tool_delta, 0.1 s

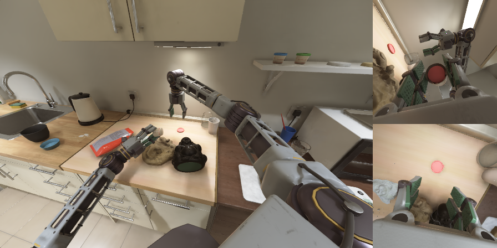R -53 389 703, 1 100 3, 97 0 -24, 70. L -173 395 519, 66 -24 71, -20 -97 -14, 46. Camera 1469, 0 55 83, 100 0 0

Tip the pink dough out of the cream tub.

R500500500 L500500500501500449490
